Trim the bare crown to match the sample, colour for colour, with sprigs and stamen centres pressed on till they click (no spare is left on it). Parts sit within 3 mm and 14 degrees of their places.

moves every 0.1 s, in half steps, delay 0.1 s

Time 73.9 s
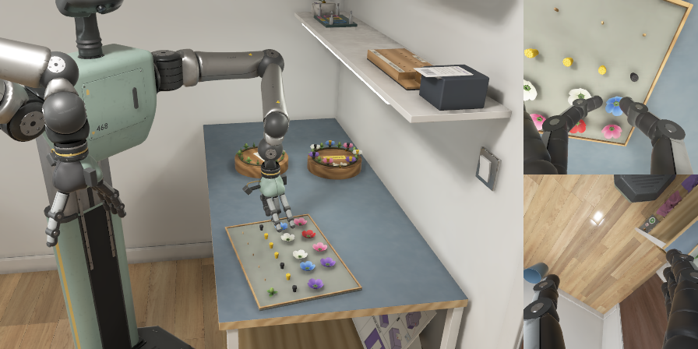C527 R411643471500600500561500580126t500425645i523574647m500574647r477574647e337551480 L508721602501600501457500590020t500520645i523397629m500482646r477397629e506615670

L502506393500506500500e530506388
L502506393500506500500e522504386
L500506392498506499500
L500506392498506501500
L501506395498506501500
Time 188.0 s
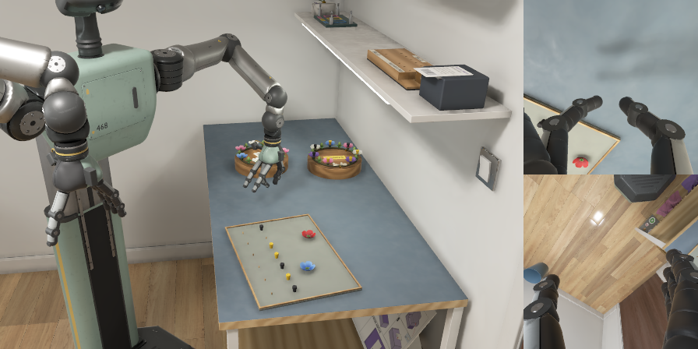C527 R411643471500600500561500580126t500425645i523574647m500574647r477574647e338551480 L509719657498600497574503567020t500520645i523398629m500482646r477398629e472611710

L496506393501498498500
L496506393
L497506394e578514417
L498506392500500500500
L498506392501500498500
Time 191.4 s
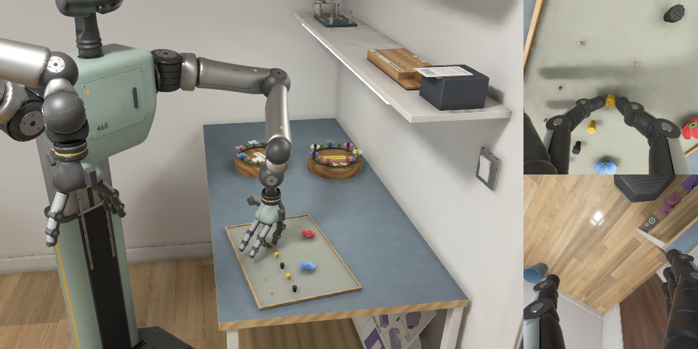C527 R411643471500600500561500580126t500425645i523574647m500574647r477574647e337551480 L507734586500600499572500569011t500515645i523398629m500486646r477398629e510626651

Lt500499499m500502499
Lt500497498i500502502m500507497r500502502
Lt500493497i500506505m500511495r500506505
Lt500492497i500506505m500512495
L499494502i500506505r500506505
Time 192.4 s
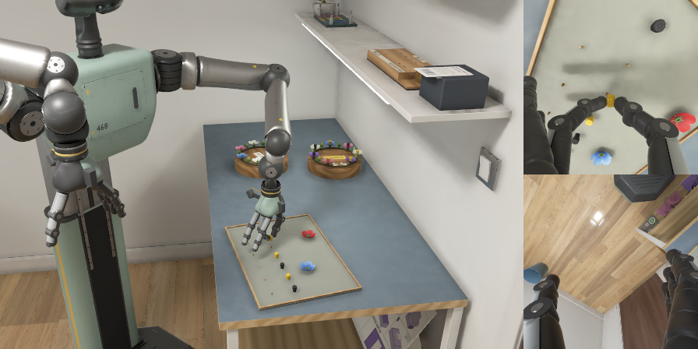C527 R411643471500600500561500580126t500425645i523574647m500574647r477574647e337551480 L507727590500600499570500571007t500513644i523410639m500488646r477410639e510623655

L487482604499486502500
L486488608500486500500i500505503
L486490608500486500500i500505502r500503501
L488490607499486502500
L489488605499486502500r500503502
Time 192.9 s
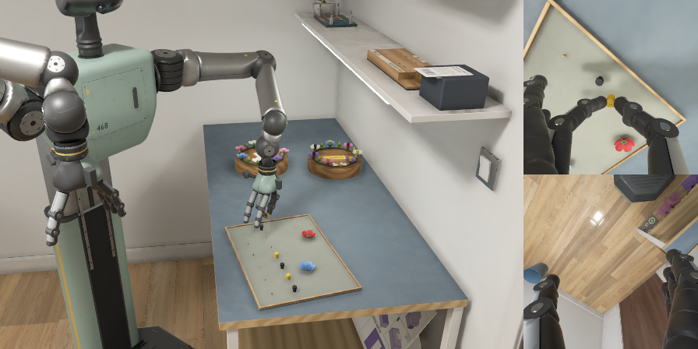C527 R411643471500600500561500580126t500425645i523574647m500574647r477574647e337551480 L505724618500600499560501580007t500513644i523419644m500488646r477416642e500619681

L487488604500484500500i500502501r500505502
L486488606500484500500
L486488606500486500500i500502501r500502501
L488488607500486500500r500502501
Re504498499 L486490606500486500500e408482556
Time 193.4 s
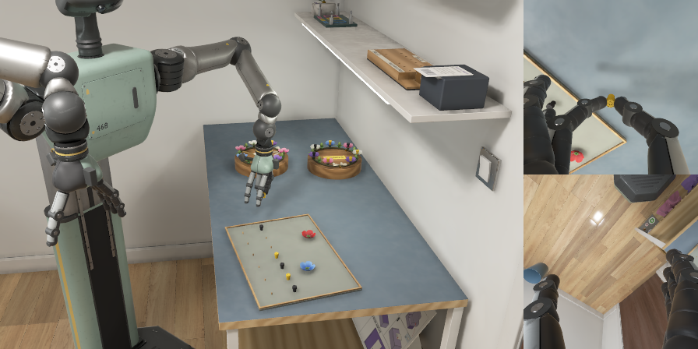C527 R411643471500600500561500580126t500425645i523574647m500574647r477574647e337551480 L502721647500600498548502588007t500513644i523422645m500488646r477421645e478613705

L486490606500486500500e408486548
L487488604500486500500e413484539
L489488605500486500500e419482530
L489488603500486500500e425484523
L486488606500486500500
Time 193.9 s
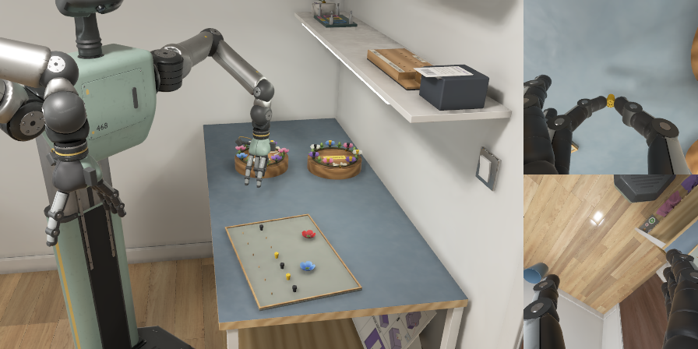C527 R411643471500600500561500580126t500425645i523574647m500574647r477574647e338551480 L500718677500600497536502593007t500513644i523422645m500488646r477422645e454608718

L486488606500486500500
L486488606500484500500
L489488605500486500500e455490507
L489488605500486500500
L486490606500486500500
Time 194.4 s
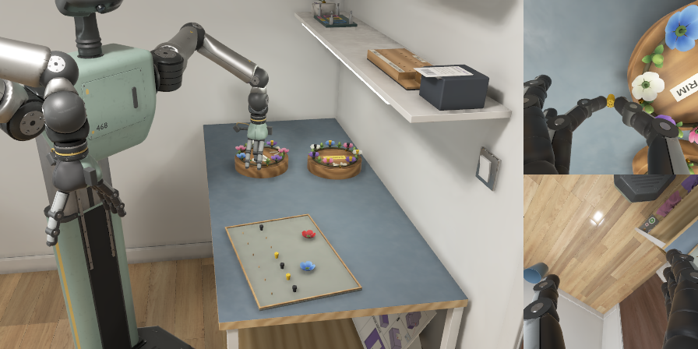C527 R411643471500600500561500580126t500425645i523574647m500574647r477574647e338551480 L497715706500600497523503597007t500513644i523422645m500488646r477423645e438603721

L486490606500486500500
L487488604500486500500
L486488606500484500500e494498500
L487488604501486498500e506504500
L486488606501486498500e513504499
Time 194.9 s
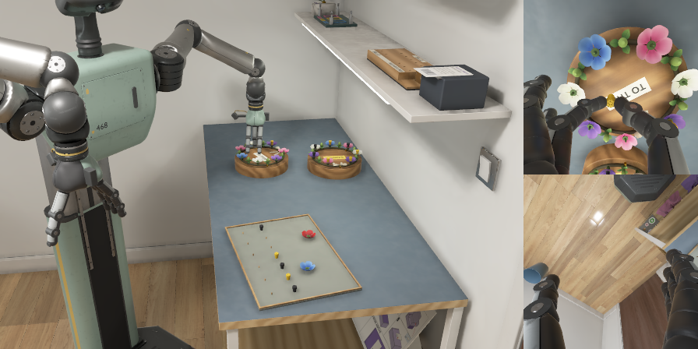C527 R411643471500600500561500580126t500425645i523574647m500574647r477574647e338551480 L495713736500600496508504600007t500513644i523422645m500488646r477423645e434601722

L486490606500486500500e525508498
L488500590502486501500
L493516566502488501500
L495524540
L498520516
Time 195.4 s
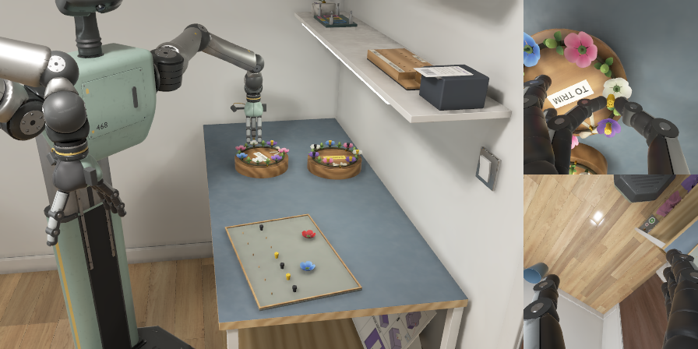C527 R411643471500600500561500580126t500425645i523574647m500574647r477574647e338551480 L493714760500600495497505600007t500513644i523422645m500488646r477423645e441604721

L496512501
L496504499501498498500
hold
hold
hold
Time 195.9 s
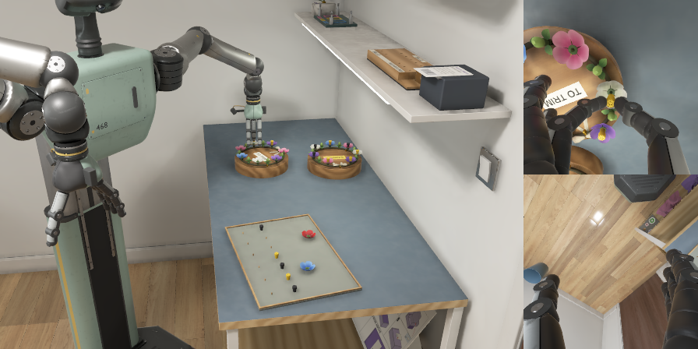C527 R411643471500600500561500580126t500425645i523574647m500574647r477574647e338551480 L493717761501600495496505600007t500513644i523422645m500488646r477423645e442606721

hold
L499498498
hold
L497496497
hold
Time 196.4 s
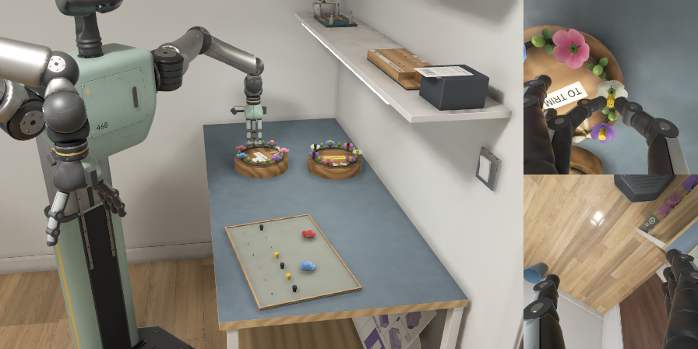C527 R411643471500600500561500580126t500425645i523574647m500574647r477574647e338551480 L493717760501600495496505600007t500513644i523422645m500488646r477423645e442606721

L496498499
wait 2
L498502501
L498506501499500498500
L498508499
L498508501
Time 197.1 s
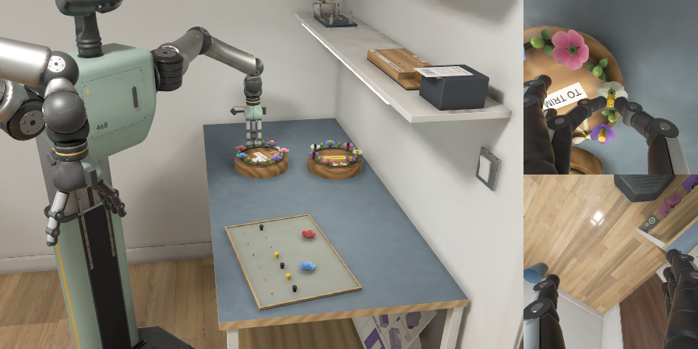C527 R411643471500600500561500580126t500425645i523574647m500574647r477574647e338551480 L493717760501600495496505600007t500513644i523422645m500488646r477423645e442607721

hold
L498500499
hold
hold
L496500499t500487494i500497499m500519491r500497498
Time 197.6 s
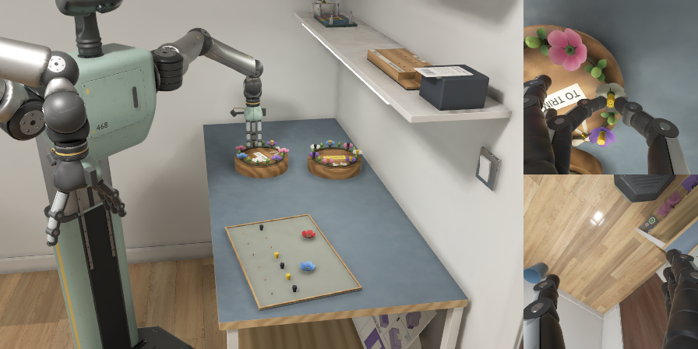C527 R411643471500600500561500580126t500425645i523574647m500574647r477574647e338551480 L493719761502600495496505600007t500513644i523422645m500488646r477423645e443608721

L498504499498500499500t500480490m500529484
L498508499t500479489i500499499m500530483r500498499
L498510499t500479489i500502500m500531483r500501500
L496512499498500499500i500502501
L498514499r500502501
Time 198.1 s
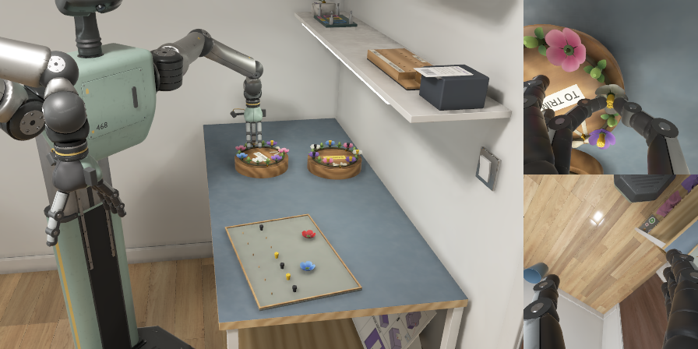C527 R411643471500600500561500580126t500425645i523574647m500574647r477574647e338551480 L493720761502600494496506600005t500512644i523421644m500488645r477420644e443609721

L498514501
hold
L498512499
hold
Lt500484492m500527486
L498506499t500493497m500512495
L498498499t500501500m500501500
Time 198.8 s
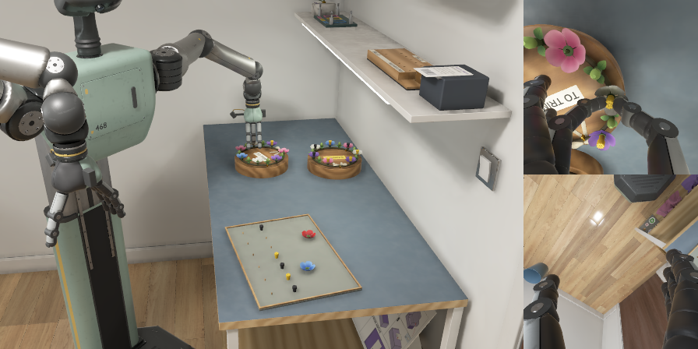C527 R411643471500600500561500580126t500425645i523574647m500574647r477574647e338551480 L493721761502600493496507600005t500511643i523422645m500488645r477422645e444609721

L498496499m500499500
L498494499
L496484499t500500499
L497474497t500502500m500499500
L496468484t500503500m500497500
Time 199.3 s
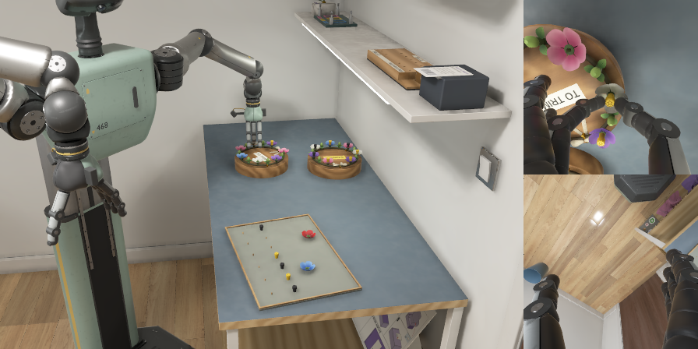C527 R411643471500600500561500580126t500425645i523574647m500574647r477574647e338551480 L493719761502600493496507600010t500513644i523422645m500486646r477422645e443608721

L499466467t500504501i500489494r500489494
L502478438t500504501i500485491m500497500r500486492
L504494408t500504501i500481488r500486492
L506504394500500500500i500486490m500498501r500488492e464502503
L506508392502500501500i500491493r500491493e470510502
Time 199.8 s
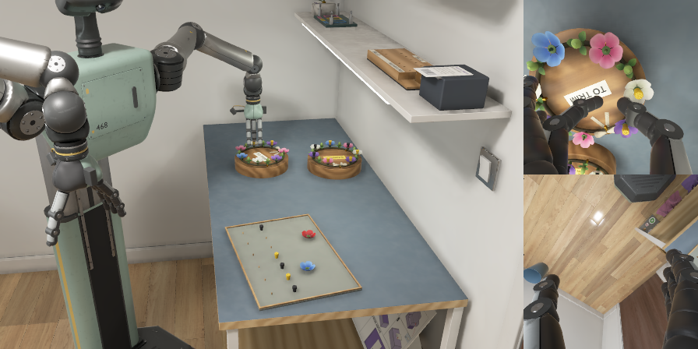C527 R411643471500600500561500580126t500425645i523574647m500574647r477574647e338551480 L493713747502600493496507600017t500518644i523408637m500483646r477410638e435602722

L506508392i500495496r500492494
L504508391i500497497
L504508391
L504508391500500500500i500499499r500498498
L504508391e523518498
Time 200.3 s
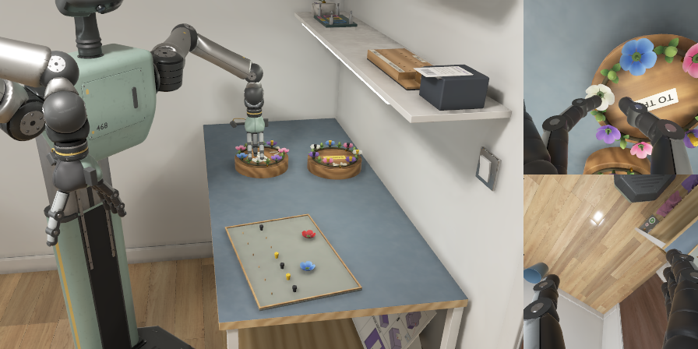C527 R411643471500600500561500580126t500425645i523574647m500574647r477574647e338551480 L495716718502600495496505600020t500519645i523399630m500481647r477399630e430604722

L504508391499498502500e529520500
L506508394500498500500e540516496
L505508396502500501500e552518493
L506508394e560518491
L506508392e570516488
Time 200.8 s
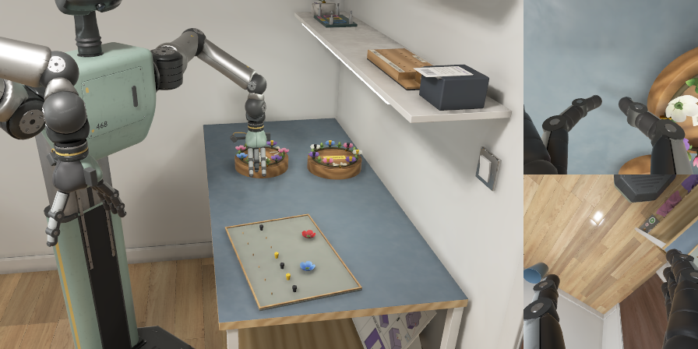C527 R411643471500600500561500580126t500425645i523574647m500574647r477574647e338551480 L496718688501600496495504600020t500519645i523397629m500481647r477398629e440609721

L504508393500500500500e578516479
L503508395
L506506392500500500500
L506506392502500501500
L506508392
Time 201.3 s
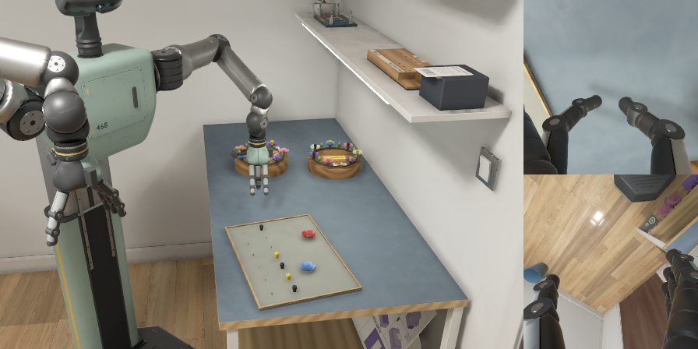C527 R411643471500600500561500580126t500425645i523574647m500574647r477574647e338551480 L498721658501600497495503600020t500519645i523397629m500481647r477398629e463613714

L504508393
L505508396500500500500
L505508396
L504508400502498501500
L504508408e575504406
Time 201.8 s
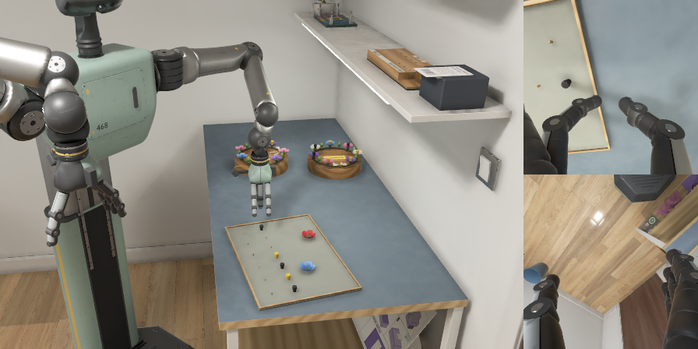C527 R411643471500600500561500580126t500425645i523574647m500574647r477574647e338551480 L499724628500600498494502600020t500519645i523397629m500481647r477398629e491615693

L503514435
L501518459
L498514483
L499504496
hold
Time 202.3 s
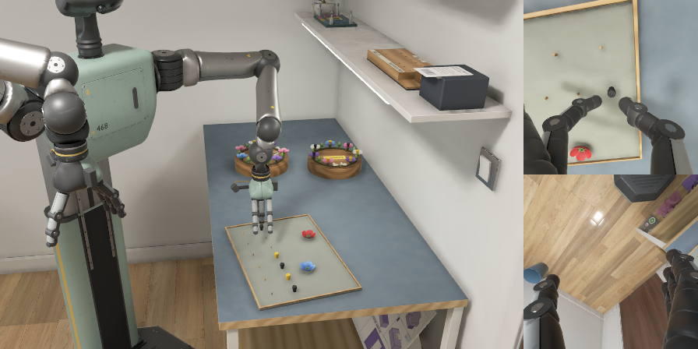C527 R411643471500600500561500580126t500425645i523574647m500574647r477574647e337551480 L500728612500600500494500600020t500519645i523397629m500481647r477398629e503617676

hold
hold
hold
hold
L499500504
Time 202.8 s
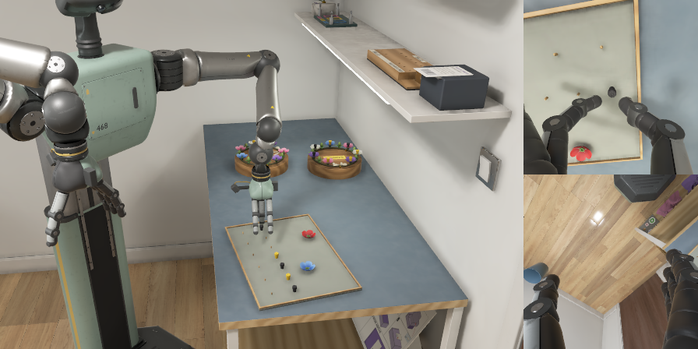C527 R411643471500600500561500580126t500425645i523574647m500574647r477574647e337551480 L500728612500600499494501600020t500519645i523397629m500481647r477398629e503617676

hold
L498498501
hold
hold
L498518499
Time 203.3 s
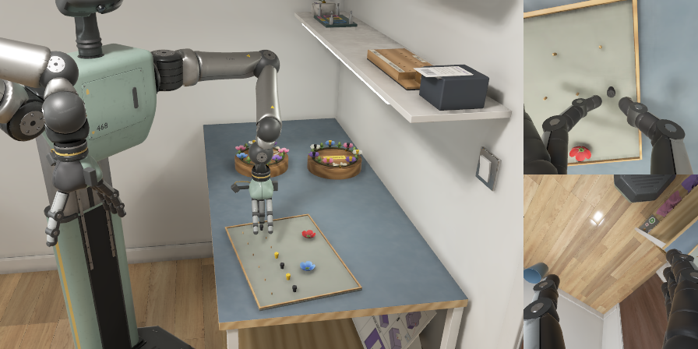C527 R411643471500600500561500580126t500425645i523574647m500574647r477574647e337551480 L500728613500600499494501600020t500519645i523397629m500481647r477398629e503617676

L498536499
L498530501
L499514502
L500504500
L498500501
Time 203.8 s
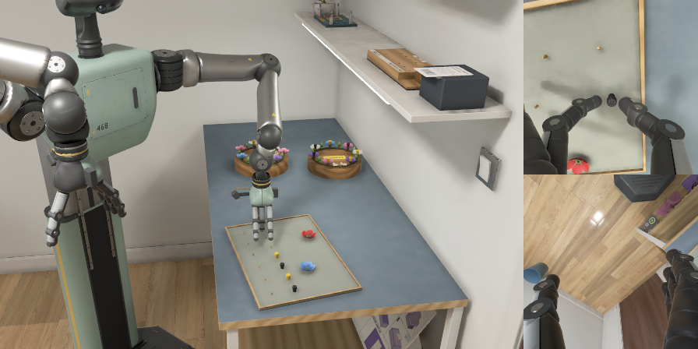C527 R411643471500600500561500580126t500425645i523574647m500574647r477574647e337551480 L500734612500600499494501600020t500519645i523397629m500481647r477398629e503620674

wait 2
Lt500499501m500502500
Lt500496501m500506500
hold
Lt500494500m500506500
Lt500498499m500502499
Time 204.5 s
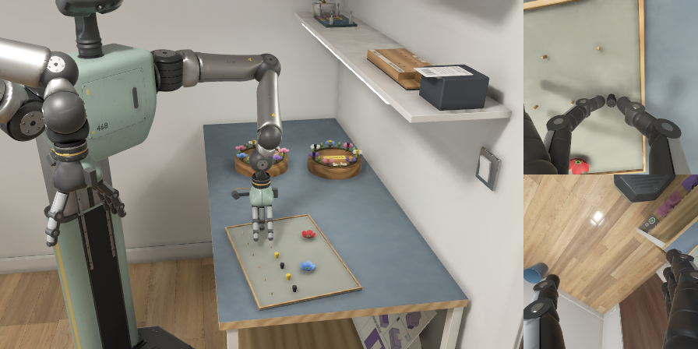C527 R411643471500600500561500580126t500425645i523574647m500574647r477574647e337551480 L500734612500600499494501600012t500516645i523397629m500486647r477398629e503620674

Lt500495498i500502502m500507497r500501501
Lt500492497i500506505m500512495r500503503
Lt500491497i500506505m500514495r500506505
Li500506505m500512495r500506505
L498488499t500492497i500506505m500512495r500506505
